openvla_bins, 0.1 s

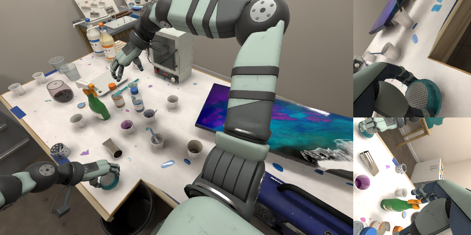R -174 -163 544, -19 40 90, -80 47 -38, 81, tips 13 -10 103, 18 86 105, 3 89 105, -11 90 102. L -240 217 519, 3 65 76, -78 49 -39, 49, tips 12 -6 105, 20 -67 105, 6 -68 106, -9 -36 47. Base. Head -53 50. Camera 1446, -1 -63 -78

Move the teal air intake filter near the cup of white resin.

128 124 130 135 122 125 255 128 128 128 128 128 128 128 128 128 128 128 128 128 131 131 128 128 128 107 128 128 128 128 128 128 128 128 128 128 128 128 128 128 128 128 128
